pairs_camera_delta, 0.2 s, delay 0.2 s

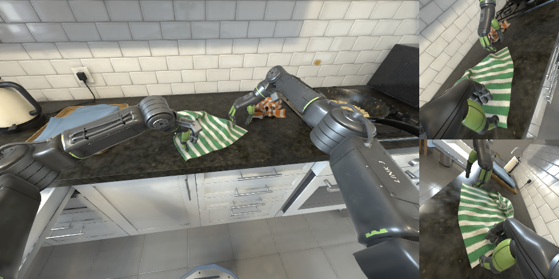R 141 -80 670, 0 73 68, -99 -7 8, 36, tips 15 21 125, 21 73 126, 4 72 125, -12 73 122, -28 75 110. L -73 18 561, 0 74 67, -42 61 -67, 36, tips 15 -22 124, 21 -72 126, 4 -73 125, -13 -73 122, -28 -75 110. Base. Head -5 42. Camera 1356, 0 -74 -67

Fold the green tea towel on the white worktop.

R: position x=+0 y=+5 z=+5 grip=+1 thumb thumb_x=+0 thumb_y=+0 thumb_z=+0 index index_x=+0 index_y=+1 index_z=-1 middle middle_x=+0 middle_y=+0 middle_z=+0 ring ring_x=+0 ring_y=+0 ring_z=+0 little little_x=+0 little_y=+0 little_z=+0 | L: position x=-1 y=+5 z=+5 grip=-1 thumb thumb_x=+0 thumb_y=+0 thumb_z=+0 index index_x=+0 index_y=+0 index_z=+0 middle middle_x=+0 middle_y=+0 middle_z=+0 ring ring_x=+0 ring_y=+0 ring_z=+0 little little_x=+0 little_y=+0 little_z=+0 | base forward=+0 left=+0 turn_left=+0.0 | head pan=-0.2 tilt=+0.1
